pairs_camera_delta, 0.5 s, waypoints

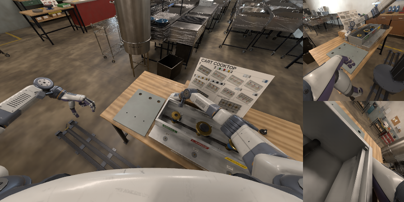R 187 22 877, 10 54 83, -83 -42 37, 35, tips 15 20 124, 24 70 125, 6 70 125, -10 40 65, -21 39 59. L -391 67 597, 23 88 41, -88 37 -29, 72, tips 15 -3 124, 24 -90 125, 7 -90 125, -10 -40 66, -21 -39 59. Base. Head 0 52. Camera 1523, 0 -62 -79

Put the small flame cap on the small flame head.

R: position x=+0 y=-34 z=-43 rotation rx=+0.0 ry=-0.7 rz=+0.0 grip=-15 thumb thumb_x=+0 thumb_y=+9 thumb_z=-2 index index_x=-1 index_y=-5 index_z=-1 middle middle_x=+0 middle_y=-5 middle_z=-1 ring ring_x=+0 ring_y=+0 ring_z=-6 little little_x=+1 little_y=+0 little_z=-4 | L: position x=+0 y=+0 z=+0 grip=+1 thumb thumb_x=+0 thumb_y=+1 thumb_z=+0 index index_x=+0 index_y=+0 index_z=+0 middle middle_x=+0 middle_y=-1 middle_z=+0 ring ring_x=+0 ring_y=+0 ring_z=+0 little little_x=+0 little_y=+0 little_z=-1 | base forward=+0 left=+0 turn_left=+0.0
